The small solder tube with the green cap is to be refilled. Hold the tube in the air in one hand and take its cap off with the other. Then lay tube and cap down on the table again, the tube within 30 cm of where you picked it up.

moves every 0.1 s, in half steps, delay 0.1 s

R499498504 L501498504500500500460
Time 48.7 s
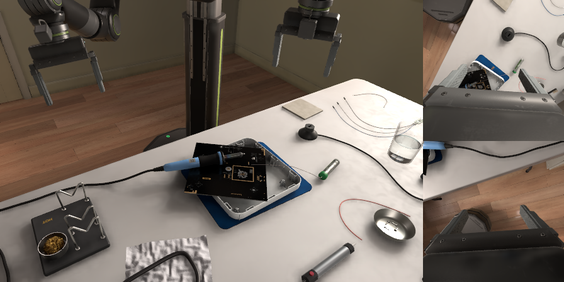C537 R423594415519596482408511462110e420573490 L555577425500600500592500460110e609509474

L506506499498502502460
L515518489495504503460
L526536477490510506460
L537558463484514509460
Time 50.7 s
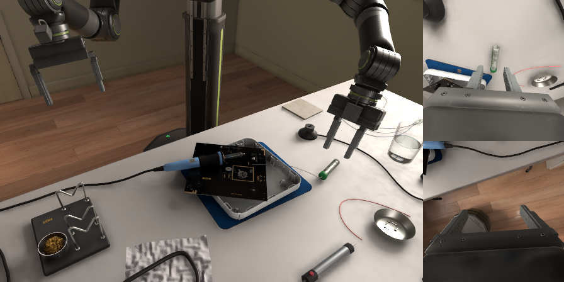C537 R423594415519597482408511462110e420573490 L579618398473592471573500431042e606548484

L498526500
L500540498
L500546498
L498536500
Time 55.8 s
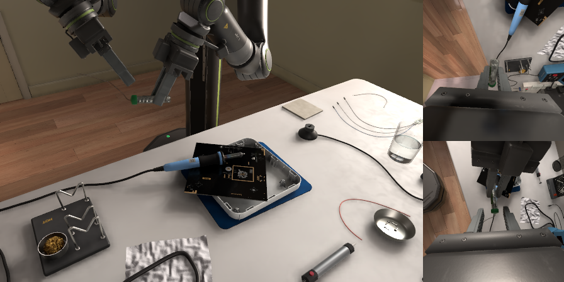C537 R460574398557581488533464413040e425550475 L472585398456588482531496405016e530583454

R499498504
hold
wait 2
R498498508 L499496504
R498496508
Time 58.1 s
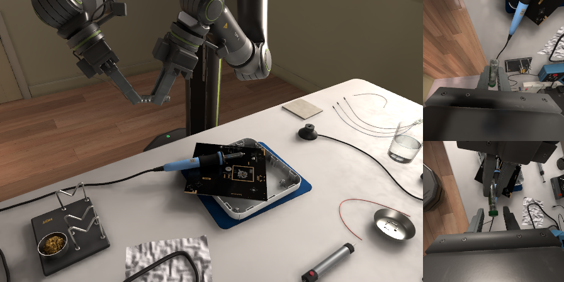C537 R463583395557582489533465412037e426548474 L472585398456588481531496405015e530583454

hold
hold
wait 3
R493496503 L505498505
R487496501 L515500507
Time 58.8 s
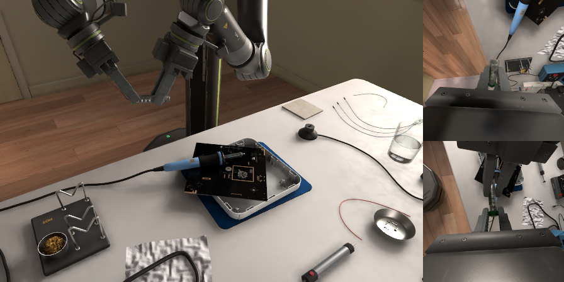C537 R463583395557581489533465412019e426548474 L472585398456588481531496405015e531583454

R482496500 L532502513
R487496501 L545502518
R489496502 L560506524
R489496502 L572508526
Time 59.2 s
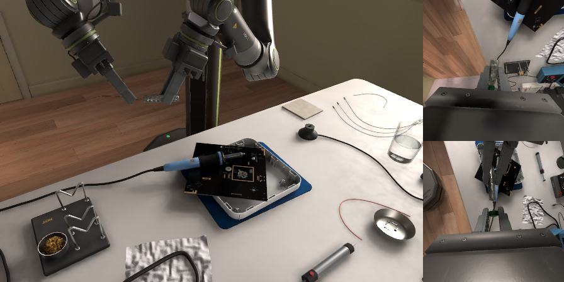C537 R460583394557581489533465412019e424547474 L480586401456588481532496405015e543584456

R487494501 L578508527
R485494501 L577508529
R485496501 L576508529
R487498501 L572508526
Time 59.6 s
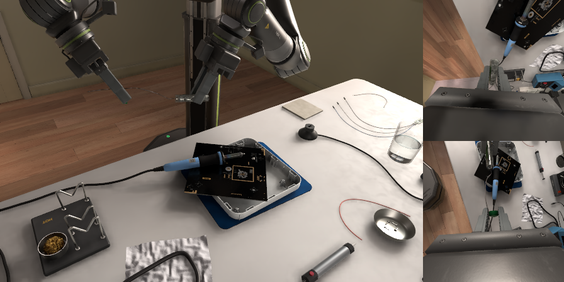C537 R458582393557582489533465412019e423545473 L497588407456588481532496405015e567579462

R489498502 L559506521
R491498502 L542502515
L522500511
hold
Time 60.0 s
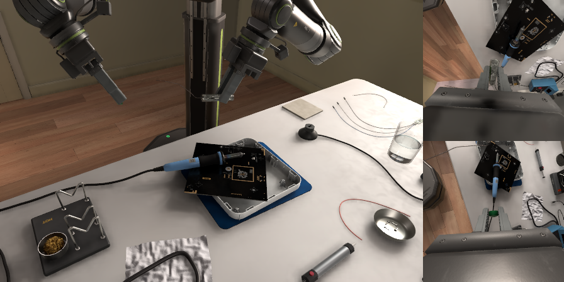C537 R456582393557582489533465412019e422544472 L509590410456588481531496405015e581572468

hold
hold
hold
R501496506
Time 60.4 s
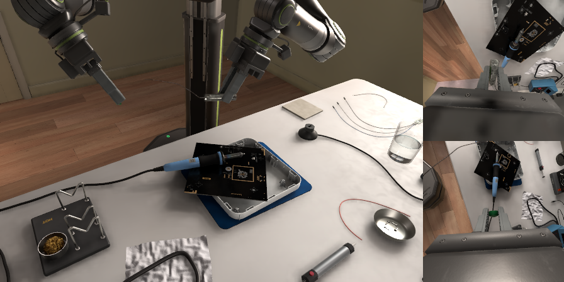C537 R456582392557582489533465412019e422544472 L509590411456588481531496405015e581572468

hold
hold
hold
hold
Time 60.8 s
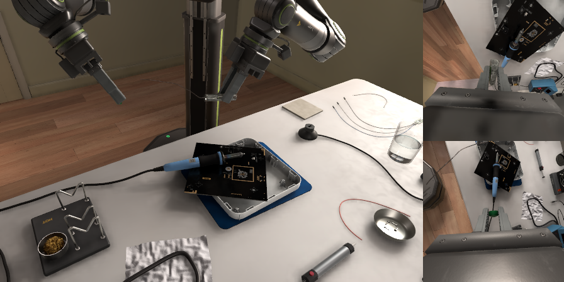C537 R456582393557582489533465412019e422544472 L510590411456588481531496405015e581572468

hold
hold
hold
hold
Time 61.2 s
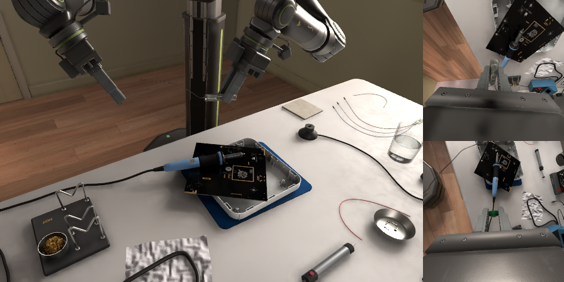C537 R456582393557582489533465412019e422544472 L510590411456588481531496405015e581572468

hold
hold
hold
R499506506502506498500 L517502498500494500500
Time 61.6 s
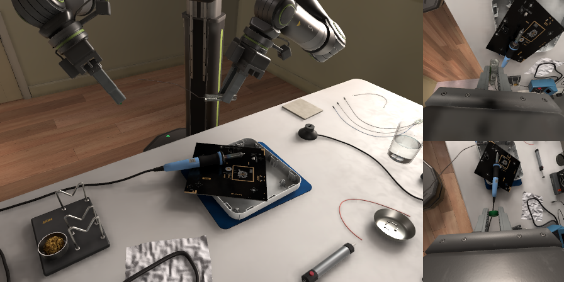C537 R456582393557582489533465412019e422544472 L509590411456588481531496405015e581572468

R501518506505512497500 L539508492500486498500
R502532509507520495500 L565516486502476498500
R502544509511528494500 L584522480504470499500
R500550508512530492500 L595526478504466499500
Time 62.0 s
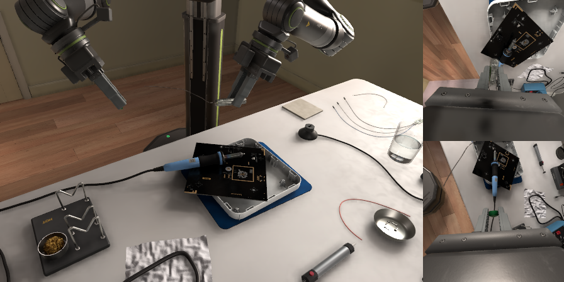C537 R456588393557581486521469407019e422550475 L520593408459588477544497410015e593563472

R500552508512532492500 L599526477503464497500
R500552508512532492500 L599526477503462497500
R501550506511532494500 L599526477505462497500
R501552506513532495500 L599526479505464497500
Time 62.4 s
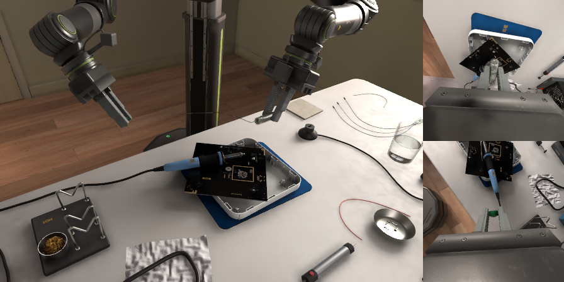C537 R456600394558579480496478403019e424559479 L542599402468590470567499426015e603550479

R501552506514532493500 L599528479505464497500
R500552508512532492500 L597536478503464497500
R500552508512532492500 L593548479503464497500
R499552506512532492500 L577566484502468498500
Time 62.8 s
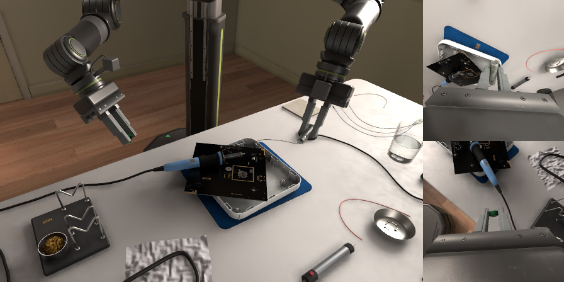C537 R457612395556578474471489405019e425564483 L564607396479592466585500447016e606547482

R499554506511532494500 L562578487502472498500
R500552508511528494500 L543578493502478498500
R502546511509522496500 L526568495502484498500
R500534508 L511548498500492498500
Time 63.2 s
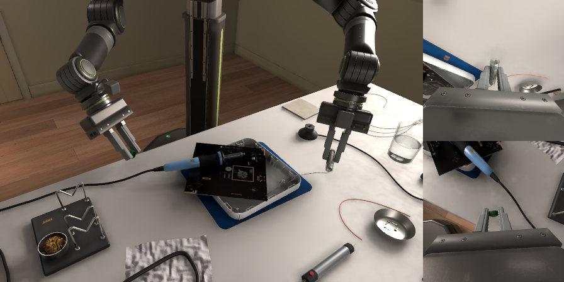C537 R457624395553579469450499413019e426567485 L577624394486593465594501465016e600559483

R499520506 L502526502
R497506503500500500500 L499508504
hold
hold
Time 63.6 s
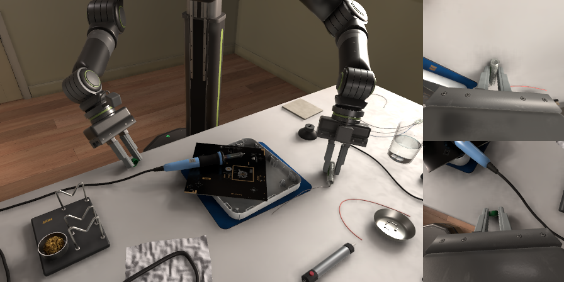C537 R457628396553579468448500415019e426566484 L578629393488593464594500467016e599562483

hold
R499498504500500500521 L498500502500500500520
hold
hold
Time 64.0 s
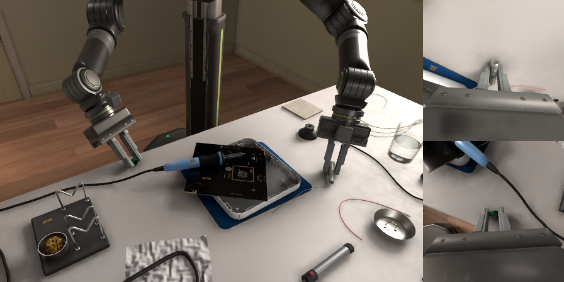C537 R457628396553579468448500415019e426565484 L578629393488593465594500467015e599562483

hold
hold
hold
R497488505 L499490504
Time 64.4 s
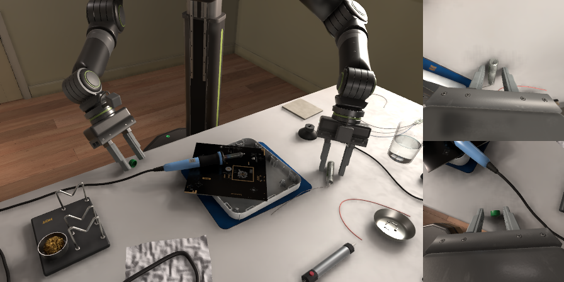C537 R457629395553579468448500415040e426565484 L578629393488593465594500467035e599562483

R492472510 L500474508
R484448515 L503448513
R475424521 L506424520
R473422521 L505422522
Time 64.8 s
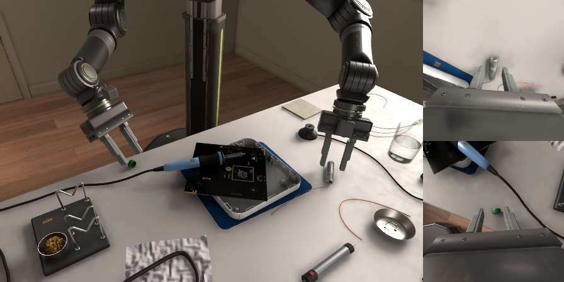C537 R454621397553579468448500415040e426572489 L578622395488593465594500467036e605552484

R478442516 L504440517
R488466510 L502464511
R495486505 L499486504
hold
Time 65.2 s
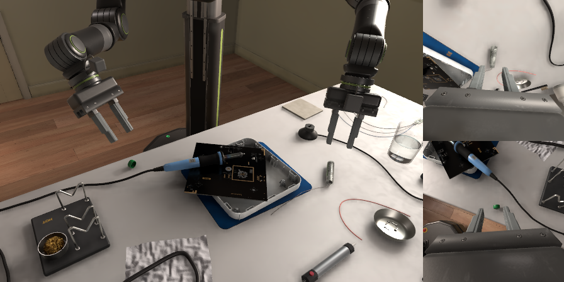C537 R451610400553579468448500415040e426573491 L579611398488593465594500467036e609541484

hold
L499496504
hold
hold
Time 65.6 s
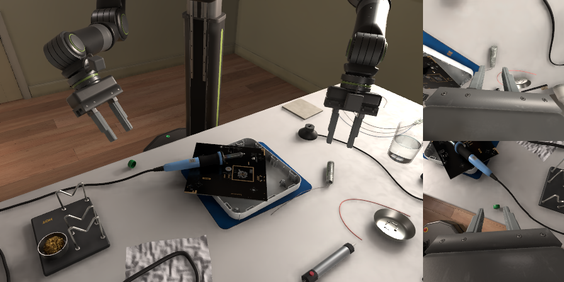C537 R451610400553579468448500415040e426573490 L579611398488593465594500467036e609541484

hold
hold
hold
hold
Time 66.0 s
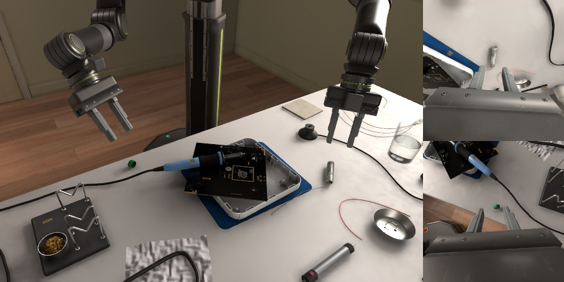C537 R451610400553579468448500415040e426573490 L579611398488593465594500467036e609541484

hold
hold
hold
hold
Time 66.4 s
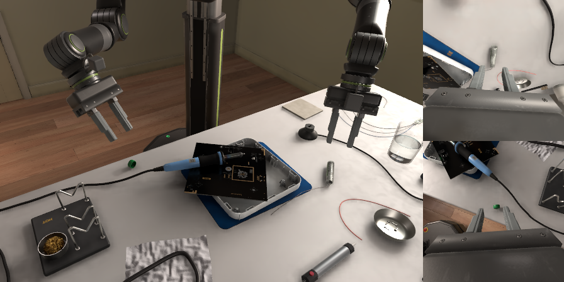C537 R451610400553579468448500415040e426573490 L579611398488593465594500467036e609541484

done
